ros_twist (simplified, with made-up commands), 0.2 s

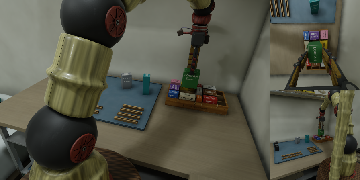R 619 -372 192, 0 0 -100, 98 -19 0, 54. Base. Camera -209 -159 515, 87 7 -49, 9 -100 1

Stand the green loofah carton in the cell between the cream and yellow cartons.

twist: {linear: {x: -0.001, y: 0.007, z: -0.033}, angular: {x: 0.00, y: 0.00, z: 0.00}}
gripper: {position: 0.051}
cmd_vel: {linear: {x: 0.000, y: 0.000}, angular: {z: 0.00}}
